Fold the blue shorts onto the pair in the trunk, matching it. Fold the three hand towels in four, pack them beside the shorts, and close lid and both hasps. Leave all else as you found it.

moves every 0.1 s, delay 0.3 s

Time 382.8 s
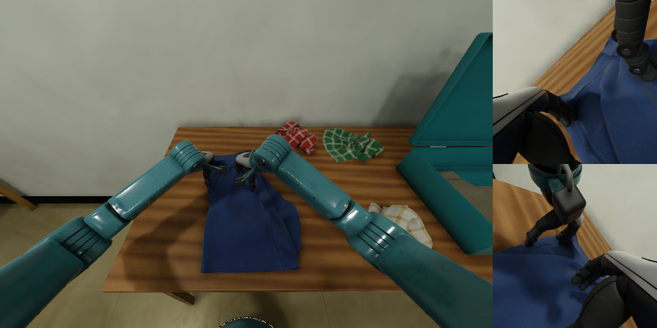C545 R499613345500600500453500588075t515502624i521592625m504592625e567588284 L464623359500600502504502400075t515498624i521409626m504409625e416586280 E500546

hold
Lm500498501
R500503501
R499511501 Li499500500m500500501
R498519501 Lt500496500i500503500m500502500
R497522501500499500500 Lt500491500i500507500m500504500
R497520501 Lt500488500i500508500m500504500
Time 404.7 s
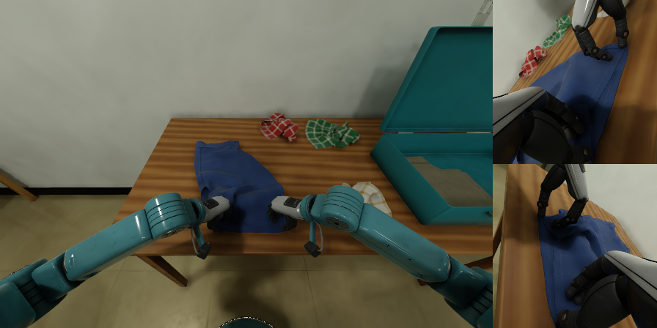C545 R525622311500600500429500571019t515530624i521564626m504564625e603591258 L480623310500600500443500418019t515470625i521436625m504436625e402593262 E500546

R500502500
hold
R500502500 Lm500500501
Rt500499500 Lt499501499
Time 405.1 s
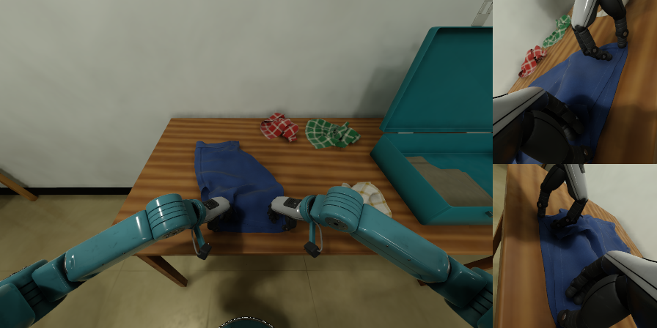C545 R525623311500600500429500571019t515530624i521564625m504564625e603591258 L481623311500600501443501418019t515470625i521436625m504436625e402593262 E500546

Ri500501500
hold
Lm500499500
hold
R501502500 L499502499
R504502500 L499502498m501499500
R507502500 L499502497i501499500
R510501501m500501500 L499502496t500500501
R511502501 L498502495t501500501
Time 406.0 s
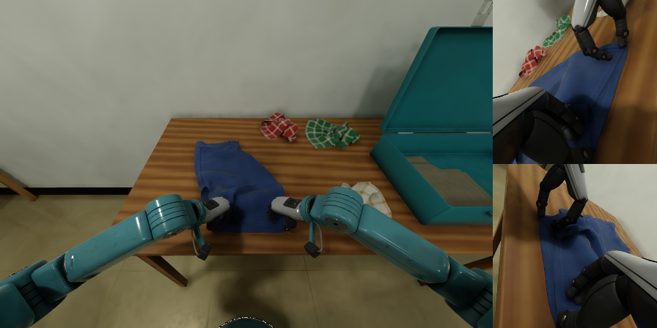C545 R525623311499600500429499570020t515529624i521564625m504564625e604591258 L480623310500600501443501418020t515471624i521436625m504436625e402593261 E500546

R512502501 L498502495
R512501501t499499501 L498503495
R513501501m500499500 L498503495i499501500m499500500
R512502500 L498503495
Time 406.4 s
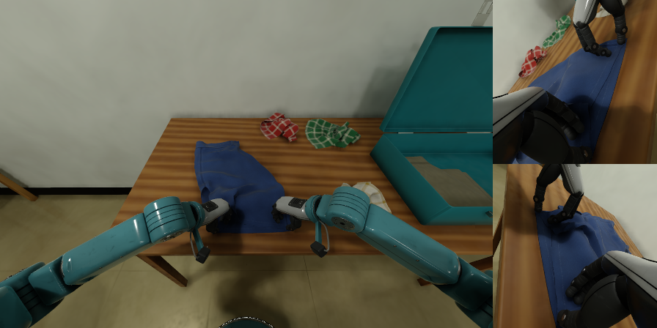C545 R529623311499600500429499570020t516530624i521565625m504565625e606589257 L480623309501600501443501418020t515470624i522435625m505435625e401593261 E500546

R512501500 L498503495m499500501
R512501501 L497503495t499502501
R512502502 L497503494t499503501i500502500
R511502501 L498503494i500502500m500501500
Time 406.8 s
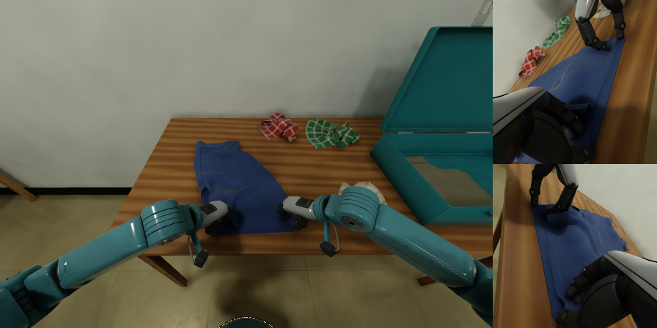C545 R533623311499600500429499570019t516530625i521565625m504564625e610587255 L480623307501600501443501418020t516469624i521434626m504435625e400593259 E500546

R511502501i500499500 L498503495t499502500
R509502501 L498503496t500500499
R507502501t499499499 L498503497t500499499i500502499m500502499
R505502500t500500499 L498503498
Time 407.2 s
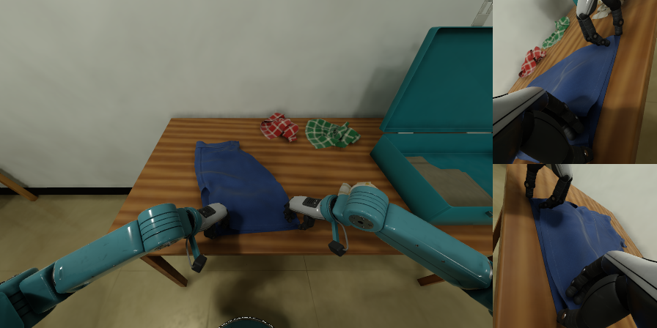C545 R538623311500600500429499570020t515530625i521565625m504564625e613585253 L479623305501600501443501418022t515472625i521435626m504435626e399593258 E500546

hold
R502502500
hold
Li500501500
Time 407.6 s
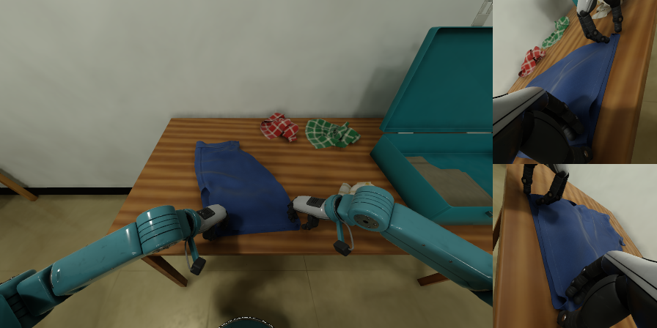C545 R540623312499600501429499570020t515529624i521564625m504564625e615583252 L479623305501600501443501418020t515471624i521436625m504436625e399593257 E500546

Rt500498500i500501500m500502500 L499502499t500502500i500499500m500499500
R501494500t500493500i500508500m499508500 L499494499t500507500i500492500m500492500
R501483500499500499500t500487500i500515500m499516500 L499483499499500501500t500513500i500485500m501484500
R501469501t500484500i500519500m500518500 L498468500t500517500i500480500m501482500
R502458501t500482500i500518500m500518500 L496458499499501500500t500518500i500481500m500482500
R506456504499503499500t500481500i500516500m501516500 L488456503499500500500t500519500i500483500m500483500
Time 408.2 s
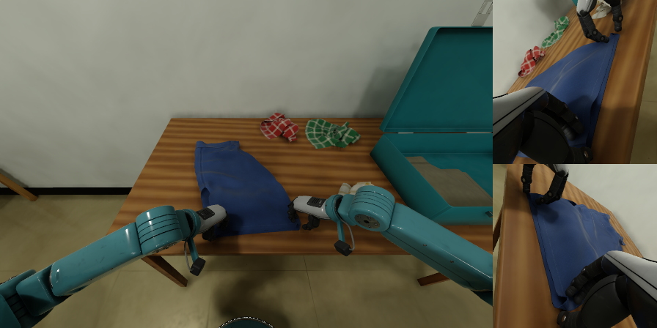C545 R540622312500600500429500570024t515527624i521566625m504566625e615583252 L478623304500600500443500418023t515473624i521434625m504434625e399593258 E500546

R510460507499508499500i500511500m500511500 L479460508499498501500
R514468513500510500500 L470468514499497501500
R516475517500509500500 L464476518500497500500
R517482519500507500500m500501500 L460483521500497500500
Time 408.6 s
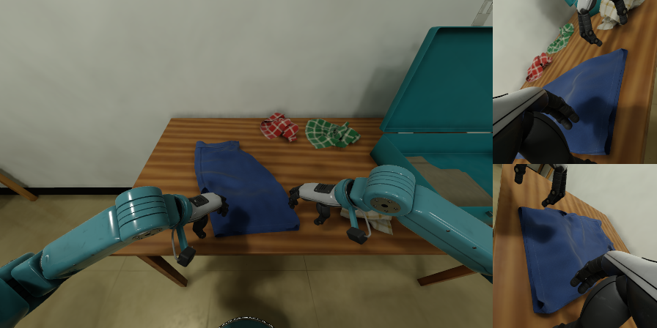C545 R542607312501600500430501571066t515507624i521588626m504588625e617578257 L476607304500600500443500418066t515493625i521411625m504412625e398588265 E500546

R518487520500507500500 L458487523500497500500
R518491521500506500500 L458490524500498500500
R518493521500505500500 L458493524500498500500
R517495519500505500500 L460495522
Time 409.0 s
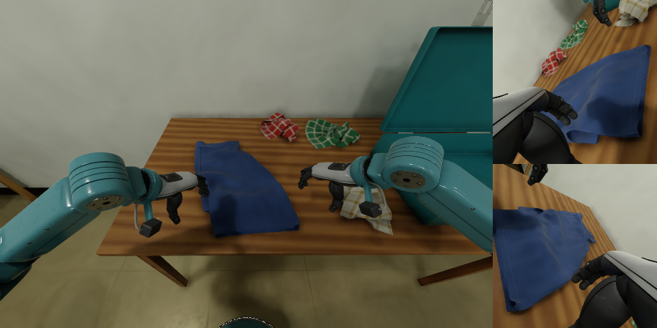C545 R548596319501600499440501580080t515499624i521594626m504594625e618573261 L462596311500600499447499415080t515501624i521406625m504406625e389579264 E500546

R515497517500504500500 L465497519500499500500
R512499514501503500500 L472499516500499500500
R509499511501502499500 L479500512
R505500506500502499500 L487500508500499501500
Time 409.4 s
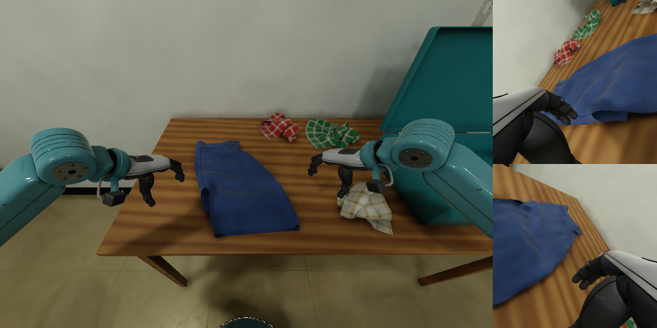C545 R556592327500600499447501584080t515499624i521594626m504594625e619570262 L444592321500600499449499414080t515501624i521406625m504406625e380571258 E500546

R502500502
hold
hold
R489501506t500502500m500499500 L506500504501497500500t500499500i500502500m500501500
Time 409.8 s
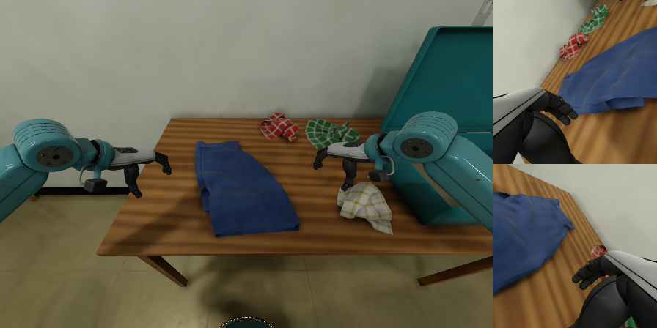C545 R560592332501600499450501586080t515499624i521594626m504594625e618570263 L435592326500600499450499414080t515501624i521406625m504406625e377568256 E500546

R477501512500501500500t500504500i500496500m500496500 L513501510501494500500
R466502519500502500500 L521503516500490500500t500491501i500506501m500503500
R459504522501503500500i500501500m500499500 L526504519500487500500t500498500i500502500
R456507523501503500500t501507501i500498500m500498500 L529506521501486500500t500494500i500504500
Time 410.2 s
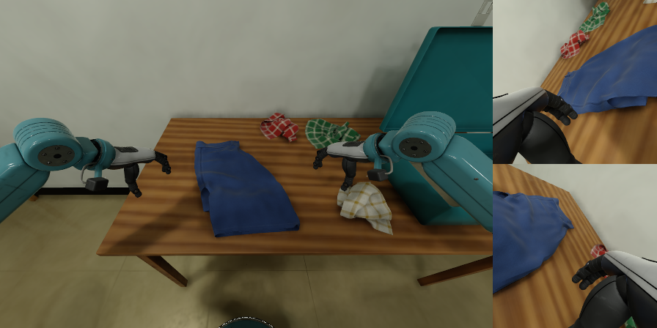C545 R558592333501600499450501587080t515499624i521594626m504594625e617570265 L435592327499600499451499413080t515501624i521406625m504406625e378569257 E500546

R455509523501503501500t500501500i500499500m500499500 L530509521501485500500t501487500i500509500m500505500
R455511523501503501500m500499500 L531512521501484500500t500499500i500501500m500502500
R456514523501504500500 L531514522501483500500t500504500i500497500
R457518522501504500500 L531517522501483500500m500499500
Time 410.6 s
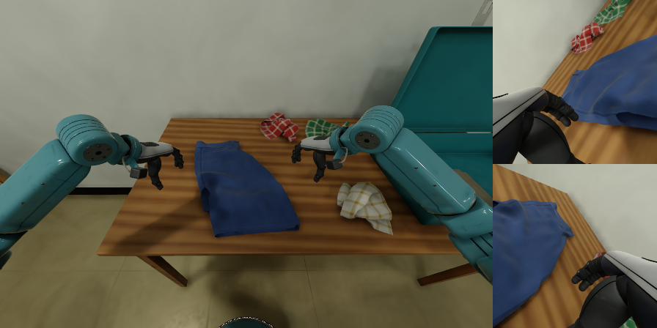C545 R542594341501600499453501588073t515504624i521593626m504591625e604575277 L445594335500600499467499406072t515496625i521411625m504408625e388575268 E500546

R460521520501503501500 L531520521501483500500
R467525516501503501500 L527525518501485500500
R475527511501503500500 L522528514501488500500
R482525507501502500500 L516525510500491500500
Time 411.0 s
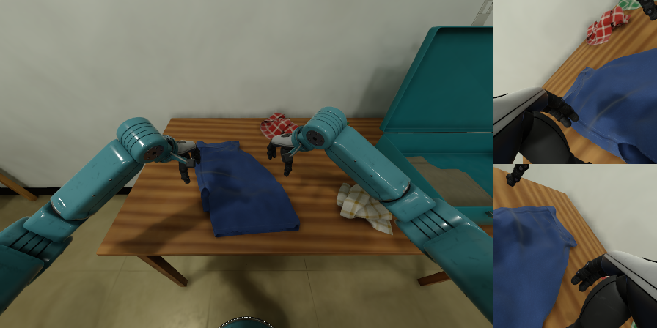C545 R524600351500600499458501591071t515504624i521591626m504590625e586577286 L458600344500600500491500400070t515495625i521411626m504411625e404580278 E500546

R489519505 L510519507500493500500
R495511503 L505511504
R498505501500501500500
hold
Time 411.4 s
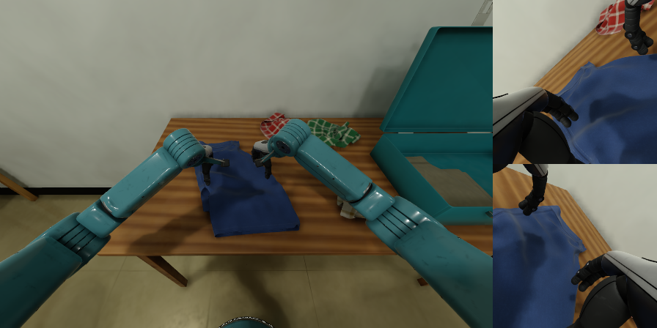C545 R512610356500600500461500592072t515504624i521591626m504590625e575580288 L468610350500600500509500400072t515497625i521410626m504410625e417585282 E500546

hold
R501508500 L500509500
R501517500 L500518500
R501521500 L500522500500500499500e498505494
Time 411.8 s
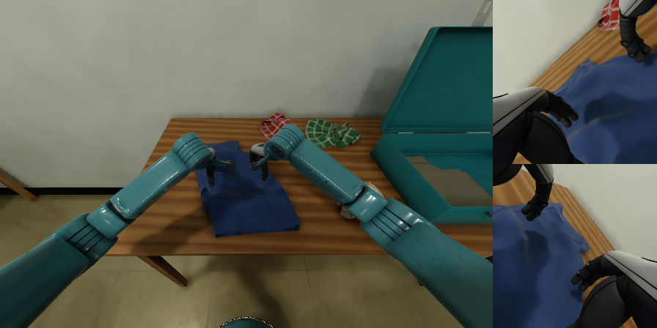C545 R511613357500600500462500593072t515504624i521591626m504590625e574581288 L469613351500600500513500401072t515497625i521410626m504410625e419586282 E500546

R501519500 L501520500e498504495
R500512500 L500512500
R501505500
hold
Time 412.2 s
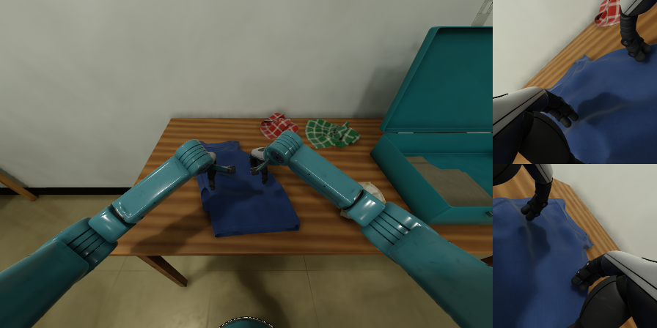C545 R511618357500600500462500593072t515504624i521591626m504590625e573583286 L469619351500600500512500401072t515497625i521410626m504410625e418587280 E500546

R500500500
hold
R500502500 L500502500
R500504500 L500504500
R500505500 L500506500
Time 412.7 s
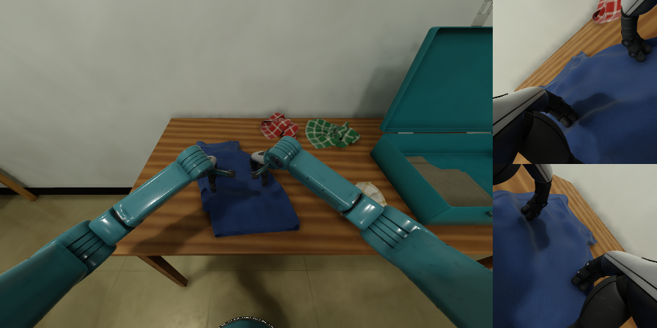C545 R511622357500600500462500593072t515504624i521591626m504590625e573584285 L470622352501600500512500401072t515497625i521410626m504410625e418588279 E500546

R500505500 L500506500
R500505500 L500506500t500499500
R500505500500500500500
Lm499499501
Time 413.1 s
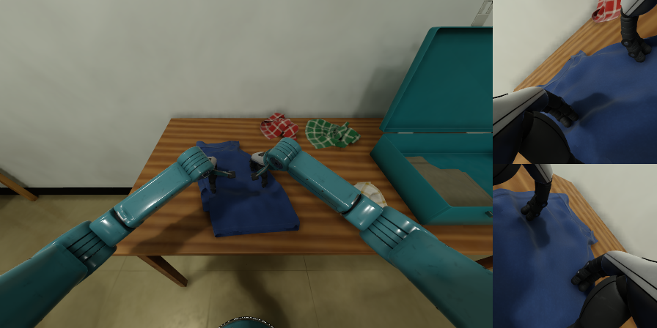C545 R511623357500600500462500593072t515503624i521591626m504590625e573585285 L470623352501600500512500401072t515497625i521410626m504410625e418588279 E500546

hold
R500506500t501501500m500501500 Lt500498500
Rt501501501i499499499 Lm500498500
hold
Rm501501500 L499506500
R501505499t501504500i500496500m500498500 Lt501496500i500502500m500502500
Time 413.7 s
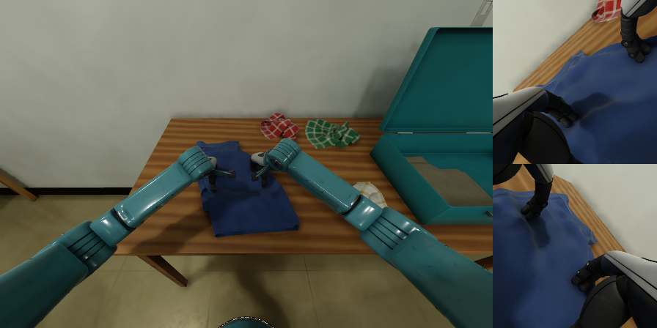C545 R511623358500600501462499593072t514502624i521590626m504590625e573585285 L470623352501600500512500401072t515497624i521410625m504410626e418588279 E500546

Ri500493501m500495501 Lt500495500i500504500m500505500
hold
Rt501505500i500494500m500495500 Lt500494500i500505500m500505500
Rm500495500 Li500505500m500505500
Rt500506500i500495500m500495500 Lt500494500i500505500m500505500
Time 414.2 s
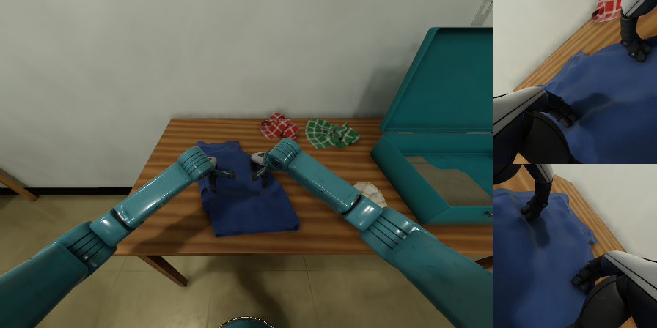C545 R511623357500600501462499593070t515503624i521588625m504589625e573585285 L470623352501600500512500401071t515497624i521411625m504411625e418589279 E500546

Ri500495500m500495500 Lt501493500i500505500m500505500
R500506500t500506500i500495500m500495500 Li500505500m500505500
Rt501506500i500495500m500495500 Lt501493500i500505500m500505500
Rt501506500i500495500m500495500 Li500505500m500505500
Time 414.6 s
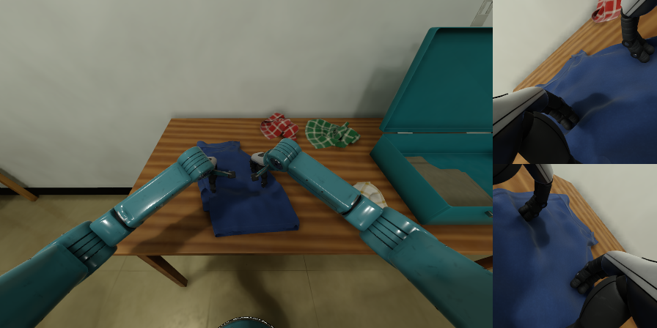C545 R511623357500600501462499592064t515505624i521583625m504584625e573585285 L470623352501600500512500401065t514496624i521415625m504416625e418589279 E500546

Rt501506500i500495500m500495500 Lt500493500i500505500m500505500
Rt501506500i500495500m500495500 L500507500i500505500m500505500
R501505499t500507500i500495500m500495500 Lt500493501i500505500m500505500
Ri500495500m500495500 L499506499t501498501i500505500m500505500
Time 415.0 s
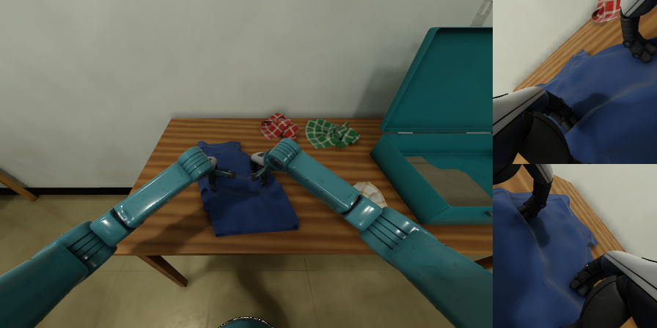C545 R511623357500600501462499593058t515507624i521579625m504580625e573585285 L470623352501600500512500401059t515494624i521420625m504420625e418589279 E500546

R501506500t500507500i500495500m500495500 Li500505500m500505500
Ri500495500m500495500 Li500505500m500505500
Ri500495500m500495500 Lt500499500i500506500m500505500
Rt501506500i500495500m500495500 Li500506500m500505500
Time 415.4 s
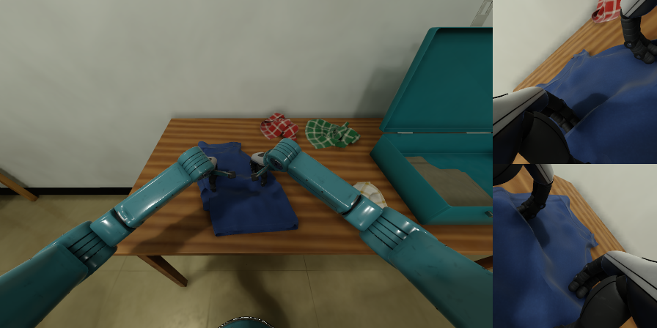C545 R511623357500600501462499592050t515510624i521575625m504575625e573585285 L470623352501600500512500401053t514492624i521424625m504425625e418589279 E500546

Rt501506500i500494500m500495500 Li500506500m500505500
Ri500494500m500495500 Li500506500m500505500
R501506499t500506501i500493500m500494500 Li500507500m500505500
Rt500506500i500493499m500494499 Li500507499m500505500
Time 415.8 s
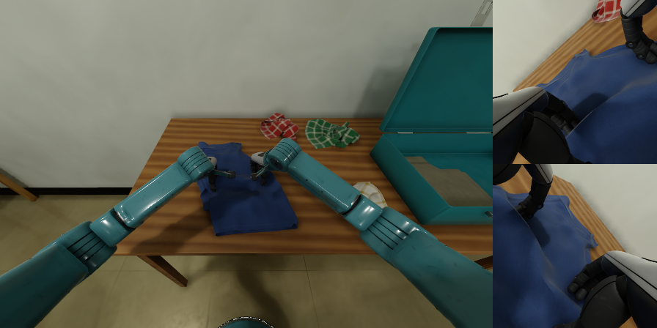C545 R511623357500600501462499592045t515512624i521572626m504571625e573585285 L470623352501600500512500401048t515493624i521429626m504430625e418589279 E500546

R501506499t500507500i500492499m500494499 Li500508499m500505500
Rt500503500i500492500m500494500 Li500507499m500505500
Ri500493500 Li500506500m500505500
Ri500498499m500495500 Li500505500m500505500
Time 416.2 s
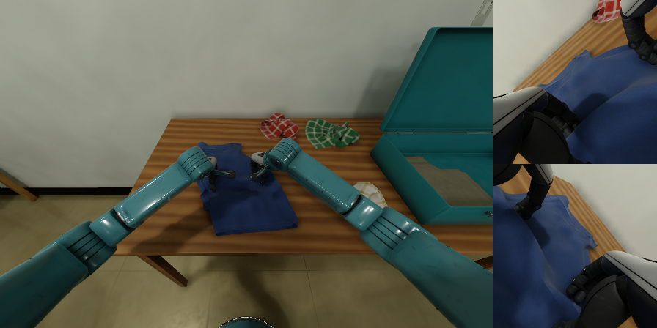C545 R511623357500600501462499592038t515513625i521568626m504565626e573585285 L470623352501600501512500401043t515493624i521435626m504435625e418589279 E500546

R501506500m500494500 Li500506500m500505500
Rm500494500 Li500507500m500505500
Rm500494500 Li500507500m500505500
Rm500493499 Li500508499m500505500
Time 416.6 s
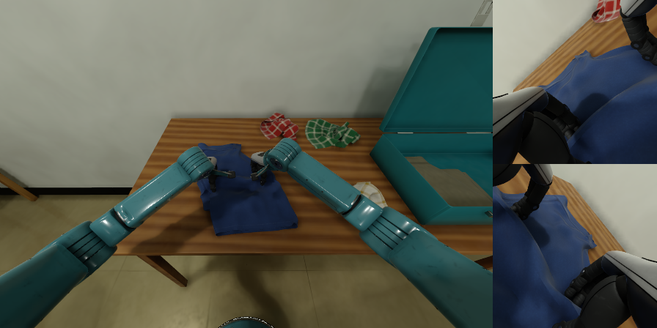C545 R511623357499600501462499593033t515513625i521564626m504560626e573585285 L470623352501600500512500401037t515493624i521441626m504441625e418589279 E500546

Rt501505499i500501500m500498499 Li500508498m500506500
Rt501517497i499494498m501495497 Lm500506499
Rt502528495i499487496m501492496 Lm500506500
Rt503535491i499482493m501489494 Lt501487500i499504499m500502499
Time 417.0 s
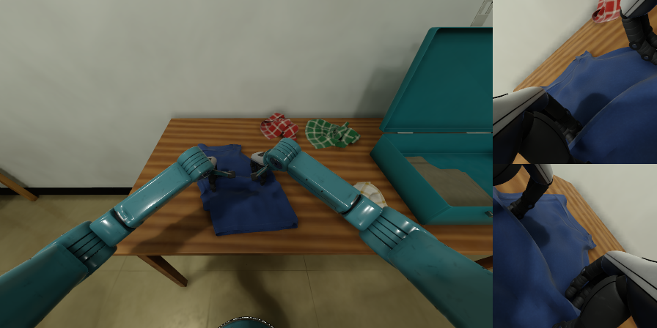C545 R511623357500600501462499592031t515513625i521563625m504555626e573585285 L470623352501600501512500401031t515493624i521447626m504446626e418589279 E500546

R501505500i499486495m500490496 Lt502475497i498511495m500505497
Rt502521493i499489496m500490496 Lt503463493i497517491m501509495
R501505500 Lt503464491i498517491m501510495
Rt502521493i500488496m501489496 L499506501m500509496
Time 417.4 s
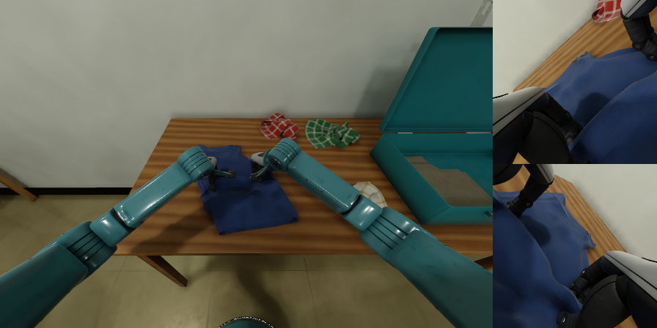C545 R511623357500600500462500592005t516531622i521553622m505550624e573585285 L470623352501600500512500401024t515492624i521453624m504452625e418589279 E500546

R502506500t503523491i500487495m502488495 Lt502472492i498513492
Rt503524491i500486495 Lt503470491
R502507500t503526491i500485494 Lt503469491
Rt503526490m503489495 Li498513493
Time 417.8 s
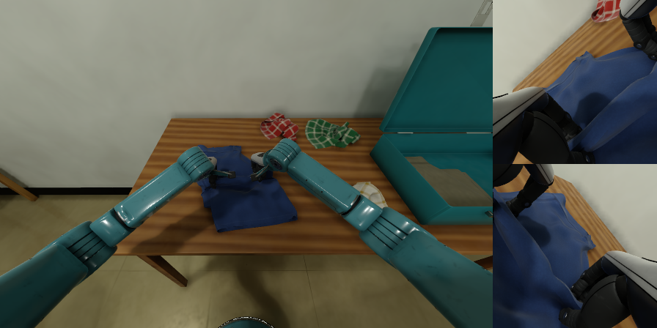C545 R511623357500600501462499592003t515532623i519551622m503549624e573585285 L470623352501600500512500401006t515478623i520459622m504456623e418589279 E500546

Rt503527490i502484493
Rt503528490
Rt502528489 Lt503470490i498514492
Ri499483492
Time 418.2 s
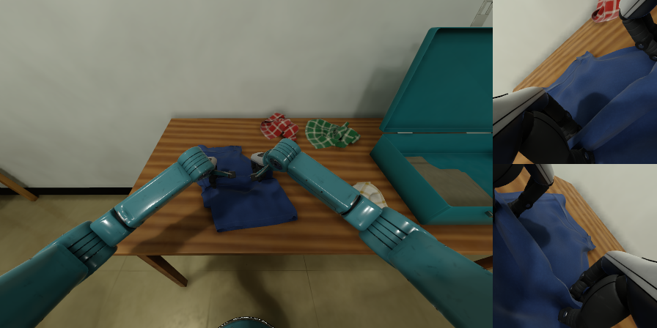C545 R510623357499600501462499592002t516531623i522550624m502548625e573585285 L470623352501600500512500401005t515477624i521458623m506456624e418589279 E500546

R502507500t502528489
hold
R502506499t502529489
hold
hold
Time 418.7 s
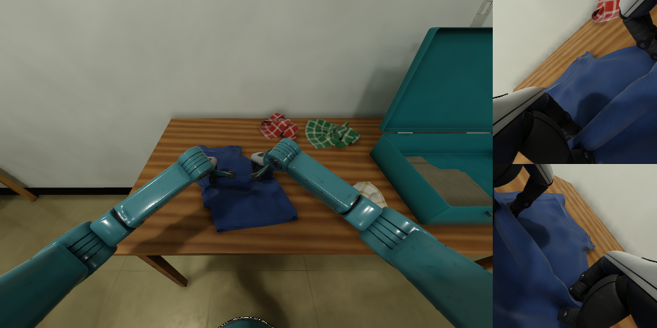C545 R511623358500600501462499592002t516531624i521550624m504548626e573585286 L470623352501600500512500401005t515477624i520458623m506456624e418589279 E500546

hold
R501507500
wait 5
R502506499
hold
hold
R501507500 L499505500
hold
L499506500
hold
hold
hold
hold
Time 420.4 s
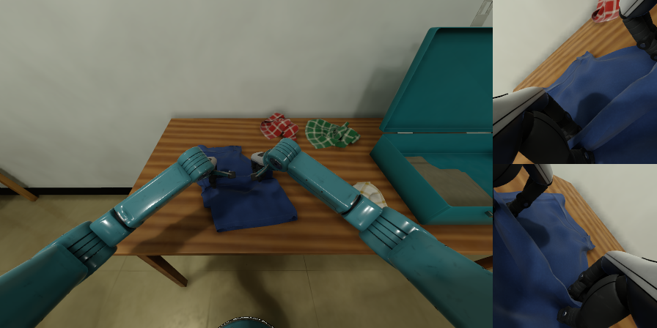C545 R511623357500600501462499592002t516531624i521550624m504548626e573585285 L470623352501600500512500401005t515477624i520458623m506456624e418589279 E500546

R502500499 L499500500
R502494499 L499493500
R501485500499501500500i498483492 L499484501500500501500
R501476500m501488493 L499476500500501501500
R500472500t502530488 L499473500
R501473499499501500500i498483491 L499473501
R500473499 L500473501500501501500
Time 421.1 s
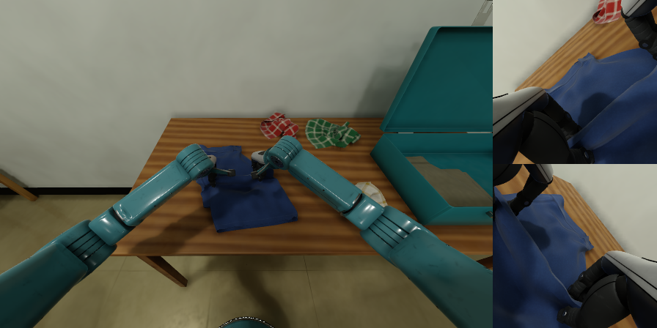C545 R511620357500600500462500593003t516531624i521550624m504548626e574584286 L470620351500600500512500401004t515476624i520458623m506456624e418588279 E500546

R500474499500501499500 L500473500
R500474499500502499500 L500473501500502500500
R500474499 L500473501
R500473499500501500500 L500473501500502500500
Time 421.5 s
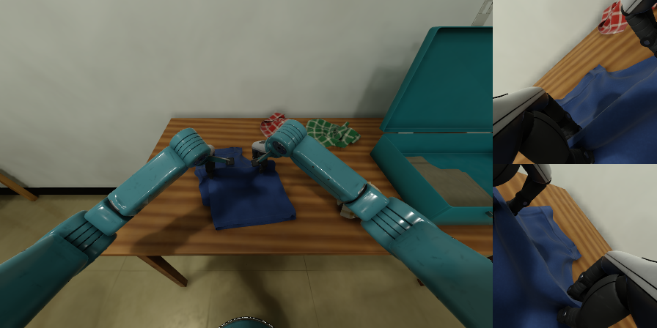C545 R511608356500600499464500593003t516531624i521549624m504548626e574580288 L469608352500600500511500401004t515476624i520458623m506456624e418584283 E500546

R500473499500501500500 L501474501e500486511
R500473499500502500500 L500473502500501500500
R500474499 L500474502499501500500
R500475499499501500500 L500475502499502500500
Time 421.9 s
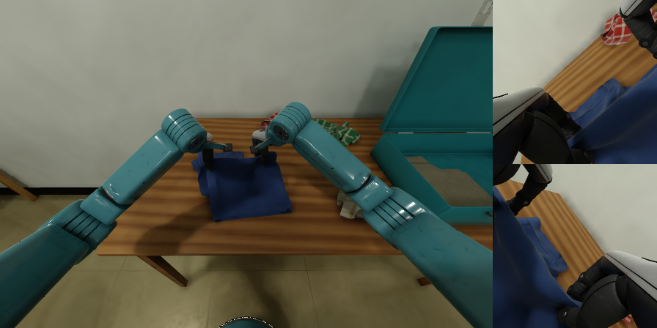C545 R511597356500600500465500594003t516531624i521549624m504548626e573576291 L469597352500600500509500400004t515476624i520458623m506456624e419580287 E500546

R500479499499501500500 L500479501
R500484499500501500500 L500484501500501500500
R500488499 L500488501
R500493499
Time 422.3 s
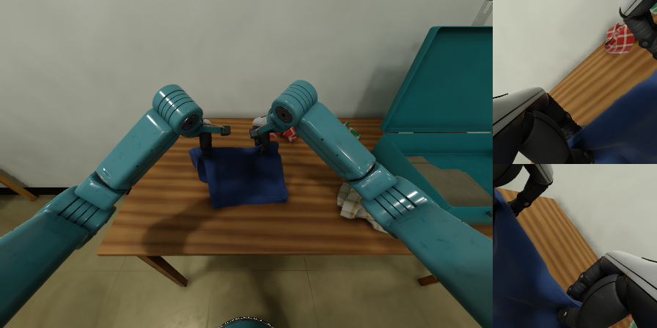C545 R511586355500600499467500595003t516531624i521549624m504548626e572571295 L470586353500600500507500400004t515476624i520458623m506456624e420573291 E500546

L500498500
hold
hold
hold
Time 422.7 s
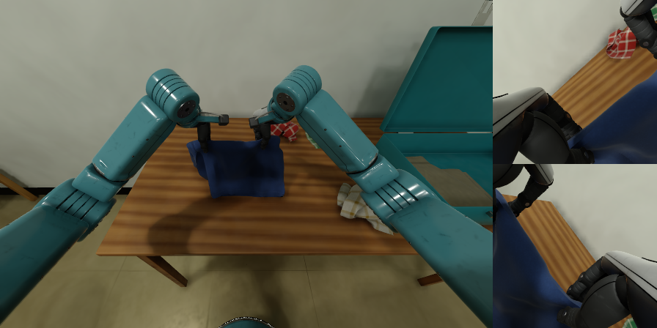C545 R511580355500600500468500595003t516531624i521549624m504548626e571568296 L469581353500600500506500400004t515476624i520458623m506456624e420571292 E500546

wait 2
R500492500500501500500e501493502 L500492500
R500484500501501500500 L500483500501501500500
R501474499502501500500e501483506 L500473500502501500500
R500469499502501501500e504477508 L500469500502501500500
R500465499502502501500e503474509 L500465501502502500500
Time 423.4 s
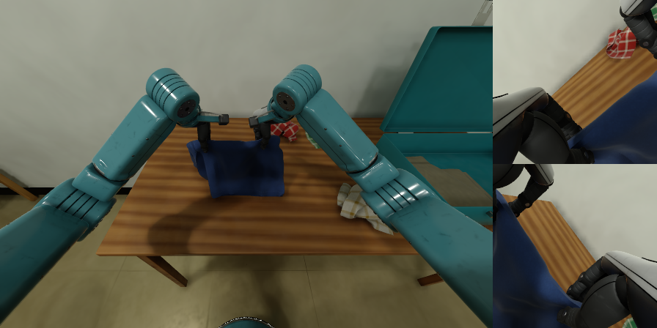C545 R511580355500600499469500595003t516531624i521549624m504548626e571567296 L469580353500600500506500400004t515476624i520458623m506456624e420570293 E500546

R500465499 L500465501502502500500e499476510
R500465499502501500500e498477507 L500465500502501500500e494468509
R500465499502501500500e502472506 L500465500502501500500e490464507
R500465498502502501500e501472505 L500465500502501500500e490462506
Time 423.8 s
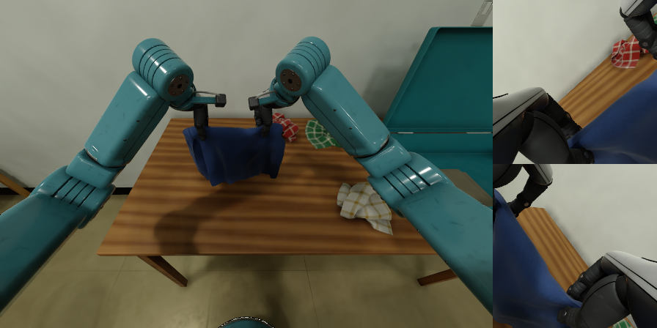C545 R511567355499600503471497596003t516531624i521549624m504548626e572559299 L470567353500600503504503400004t515476624i520458623m506456624e422564296 E500546

R500466499502502501500e498475504 L500466501502501500500e491463504
R500469499e499476503 L500468501502502500500e493466502
R500473499502501500500e502475502 L499472500e495471500
R500479499e502481501 L500478500501501500500e496478499
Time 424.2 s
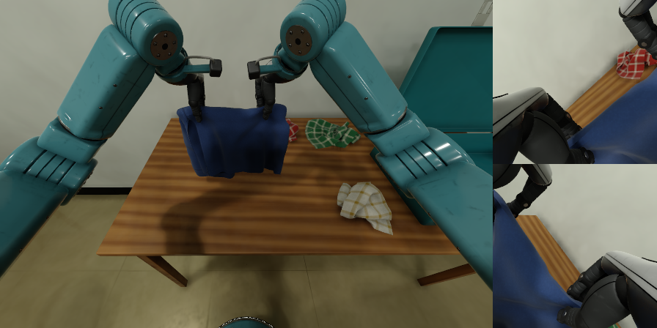C545 R511553355499600505472495596003t516531624i521549624m504548626e572548302 L470553354500600506502506400004t515476624i520458623m506456624e418550299 E500546

R500484500 L500484500e497484499
R500492500 L500492500
hold
hold
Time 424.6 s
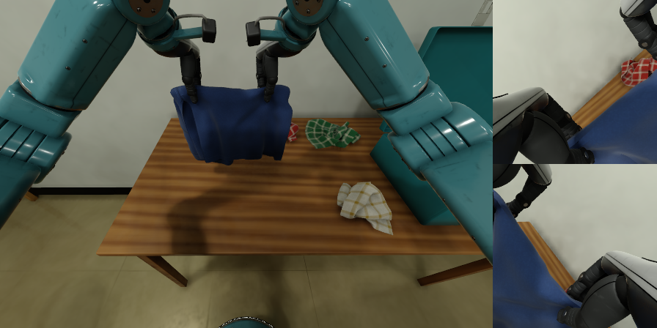C545 R511541354498600508474492596003t516531624i521549624m504548626e572539303 L470541354500600508500508400004t515476624i520458623m506456624e416537300 E500546

hold
R500499500
R500494499501500500500e497499499 L500494499501500500500e503500500
R500486498e492495497 L500486498e509498499
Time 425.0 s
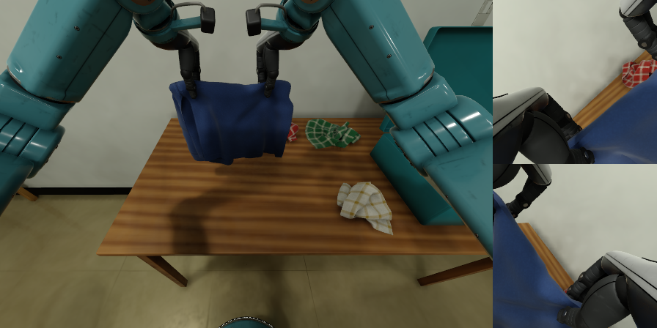C545 R511539354498600508474492596003t516531624i521549624m504548626e571537303 L470539354500600508500508400004t515476624i520458623m506456624e416535300 E500546

R500478498e489489495 L500477498e513492497
R500473498e488484494 L500473498e514487496
R500475500e488483494 L500475499e514486496
R500478501e489484494 L500479501e513487496
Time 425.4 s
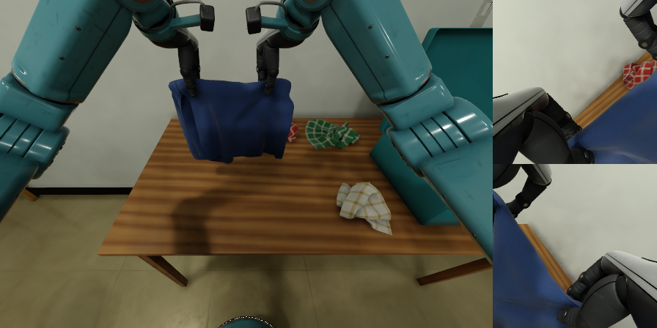C545 R511538355498600509474491596003t516531624i521549624m504548626e570538303 L470538354500600509500509400004t515476624i520458623m506456624e418537300 E500546

R500484502e491488494 L500484502e512490495
Re492495494 Le510497496
R500499501 L500499501
hold
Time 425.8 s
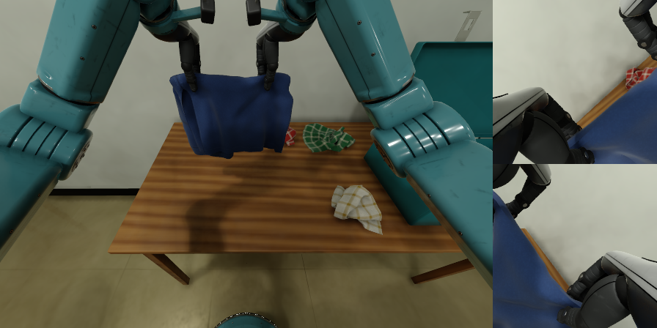C545 R511537358498600508474491596003t516531624i521549624m504548626e565540305 L470537358500600509500509400004t515476624i520458623m506456624e423540303 E500546

hold
hold
hold
E500498
